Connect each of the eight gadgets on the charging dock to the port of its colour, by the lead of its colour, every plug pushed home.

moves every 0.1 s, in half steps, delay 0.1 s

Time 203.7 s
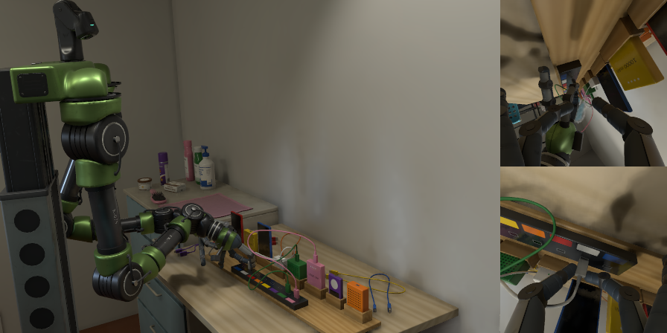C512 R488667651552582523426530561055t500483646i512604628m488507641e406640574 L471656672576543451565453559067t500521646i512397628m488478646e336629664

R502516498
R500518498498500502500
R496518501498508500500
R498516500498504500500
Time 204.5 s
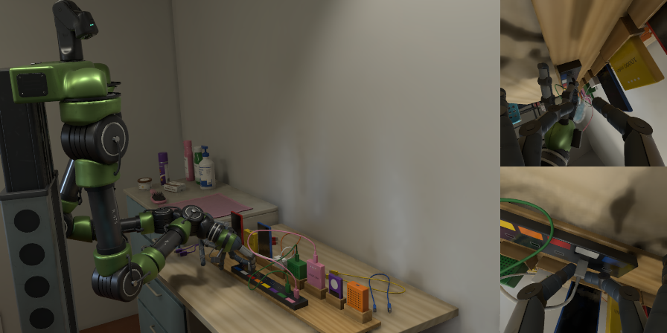C512 R488668651552582524426529560056t500482646i512604628m488506641e406640574 L471656672576543451565453559067t500521646i512397628m488478646e336629664

R500504498
R500502498498502502500
hold
hold
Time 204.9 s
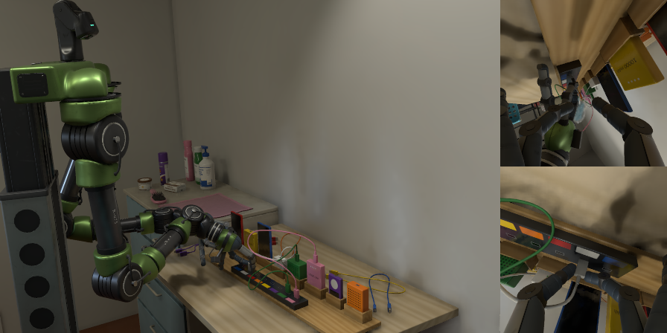C512 R488668651552583523426529561056t500482646i512604628m488507641e406641574 L471656672576543451565453559067t500521646i512397628m488478646e336629664

hold
Rt500499499m500502500
Rt500493500m500514501
Rt500490499m500513500
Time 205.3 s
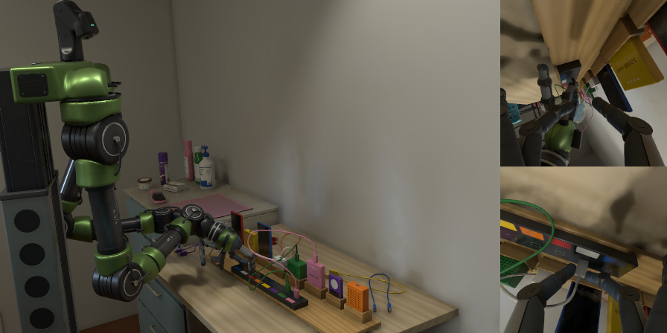C512 R488668651552583523426529561058t500481645i512604628m488507641e406640574 L471656672576543451565453559067t500521646i512397628m488478646e336629664

Rt500490500m500514501
Rt500499500m500510502
Rt500505501m500504504
Rt500507501m500500504
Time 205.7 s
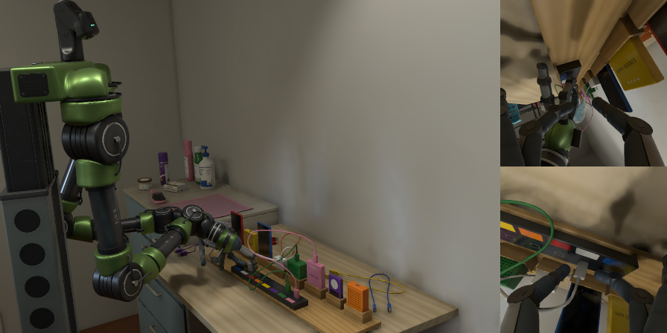C512 R488669651551583523426529561072t500474645i512604628m488524644e406640574 L471656672576543451565453559067t500521646i512397628m488478646e336629664

Rt500505500
hold
Rm500498501
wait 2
R495498497498500500500 L512476512507500495500
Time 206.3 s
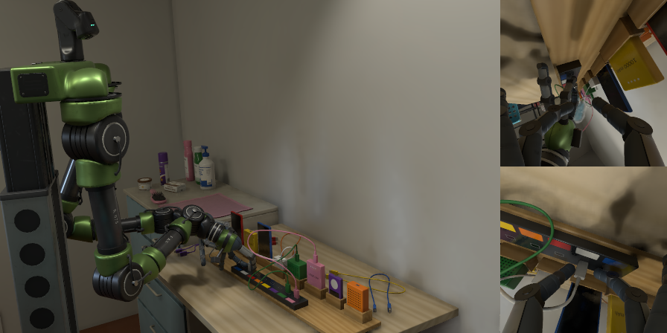C512 R488669651551583523426529561066t500479645i512604628m488521647e406640574 L471656672576543451565453559067t500521646i512397628m488478646e336629664

R493496493494502501500 L527452526516498487500
R488494492488504500500 L542418545529496481500
R489494494486506500500 L550394556538496475500
R487492496484506501500 L552378566546494472500
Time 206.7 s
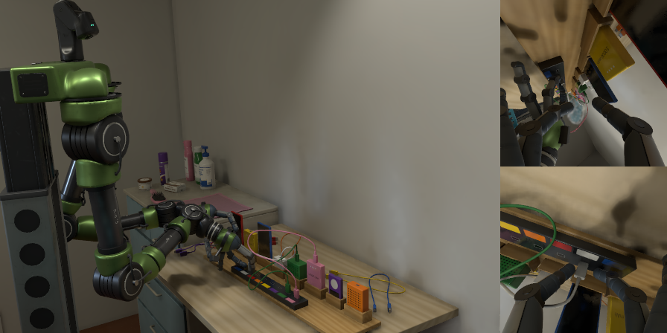C512 R487668650551584518427532561066t500479645i512604628m488521647e406640575 L476647677579542456561442554067t500521646i512397628m488478646e339631663

R487488498484506503500 L550370568552494471500
R486482502482506503500 L547368569554494472500
R485476507483506505500 L542366568558496474500
R478466516483506507500 L542368568563498477500
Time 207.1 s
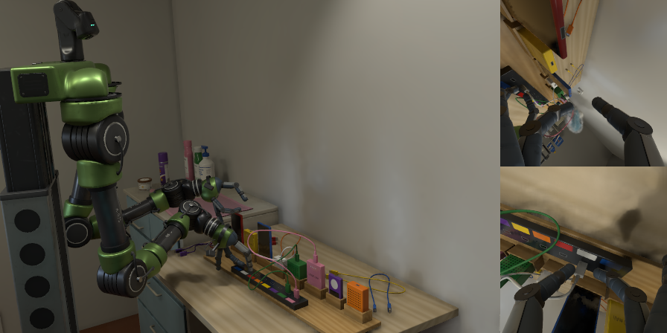C512 R485666650551586508429537560066t500479645i512604628m488521647e407640578 L485625690587540471548419534067t500521646i512397628m488478646e350635664

R474452527484506511500 L546376563568502482500
R469432546487500519500 L560410551572516494500
R468416560492492526500 L574452530568530506500
R471412564499482531500 L585512499553546523500
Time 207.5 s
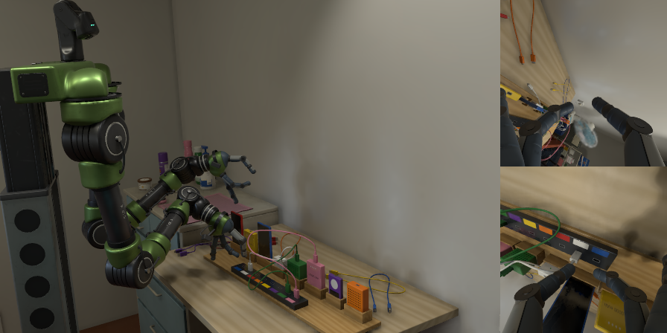C512 R480656656542591499426535557066t500479645i512604628m488521647e412638591 L496606701589543483542410491067t500521646i512397628m488478646e374640675

R477418555505474532500 L584560471535556537500
R483432542509468529500 L576590448520560547500
R488444526510466525500 L568600435513562551500
R493462509514462520500 L563598430512562555500
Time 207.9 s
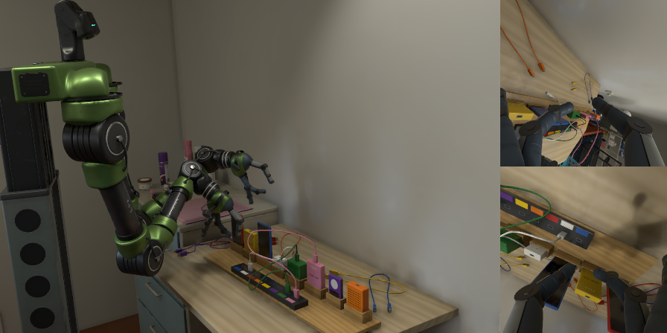C512 R476643665525596508412519544066t500479645i512604628m488521647e416635599 L510619694567566465553425460067t500521646i512397628m488478646e397638686

R495478493515462518500 L561590432514560556500
R495498472517466515500 L570570445524554557500
R490514455518472511500 L580550458538546552500
R485530440521488506500 L594536471554534543500
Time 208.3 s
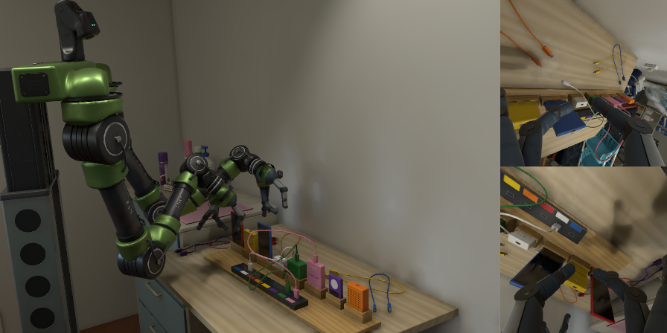C512 R475642663513597521404507526066t500479645i512604628m488521647e416637593 L522634684528587459557451434067t500521646i512397628m488478646e421629692

R480536434525502502500 L598532481571526534500
R484526444526518498500 L582546480576520527500
R489510459526524496500 L556560474571516520500
R496498478521524494500 L526566473553512515500
